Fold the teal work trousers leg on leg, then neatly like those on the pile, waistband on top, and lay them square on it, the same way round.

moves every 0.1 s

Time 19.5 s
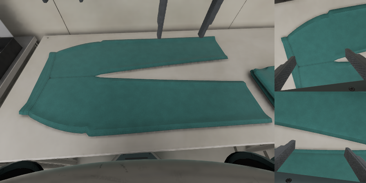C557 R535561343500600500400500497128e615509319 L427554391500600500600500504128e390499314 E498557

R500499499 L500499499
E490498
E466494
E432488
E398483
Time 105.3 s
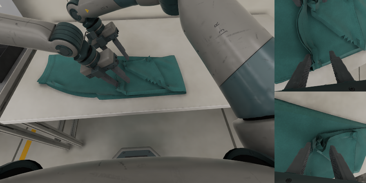C557 R482611366548587494587452505048e523525336 L484611331548587511587452505048e370532312 E497557

R495475499500500502500 L491478498499500501500
R500479499500500504500 L491485499499500502500
R506479500500500507500 L489490500499500503500
R510477501500500509500 L486490501500500505500
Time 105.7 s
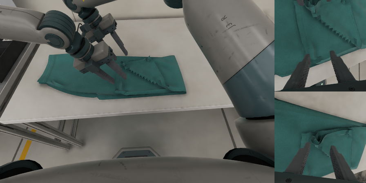C557 R481603366545589495589455505051e525520336 L480605331546588510588453505051e368528309 E497557

R514476501499500512500 L482488502500500506500
R517477501499500514500 L479486502500500507500
R521485501499498514500 L476485502500500507500
R524492501500495513497 L476485502500500507500
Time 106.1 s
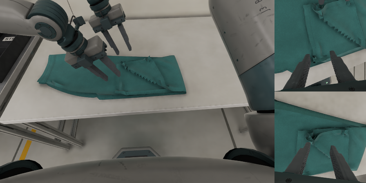C557 R485596367532595494595468506051e540513337 L473601332540591510591459505051e365524306 E497557

R527498501500492512497 L476485501500500508500
R530500501500491511500e553495502 L476485501499500508500
R533501502500490511500 L476485501499500508500e496486490
R535502502500490511500 L476484502499500508500e496486490
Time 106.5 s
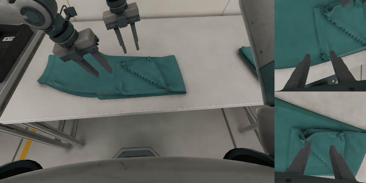C557 R494596367520598497597481515048e558510338 L465596333532594510594467505051e363520301 E497557

R538503502500490511500 L476484502500500508500e496487490
R540505502501490511500 L477485502500500507500e497488490
R540506502501491510500 L478486502500500507500e498491492
R537506501501492509500 L480487502500500506500
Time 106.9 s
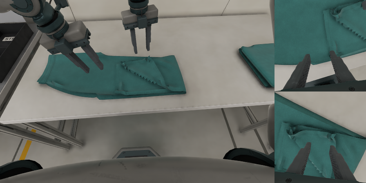C557 R507598368507600500596493526048e579512337 L456591334525596510597475505051e361516297 E497557

R530505501500493507500 L484489501499500505500
R523504500500495505500 L488492500499500504500
R514503500
L497498499
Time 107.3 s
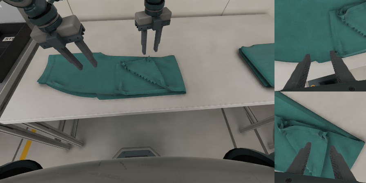C557 R515600369500600500595499533048e591515335 L452588334520598509598479505051e360514296 E497557

hold
hold
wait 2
R503502497
R505505495500500500497
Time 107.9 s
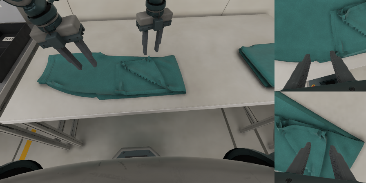C557 R516600369501600500594499533048e592515335 L451588334520598509598480506051e360514296 E497557

R508512492
R510516490
R510520490
R509521491
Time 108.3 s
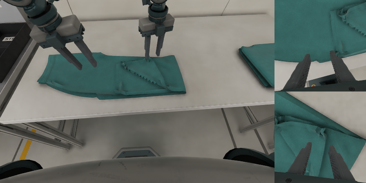C557 R518605366501600500594499533045e594517334 L451588334520598509598480506051e360514296 E497557

R506522493
R504523495500500501497
R502524497
R502523499
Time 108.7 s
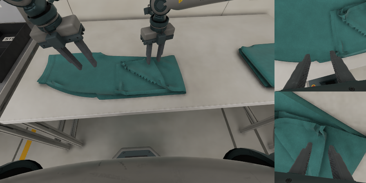C557 R520613365500600500595500533042e596521335 L451588334520598509598480506051e360514296 E497557

R501520499
R500515499
R500509499
hold
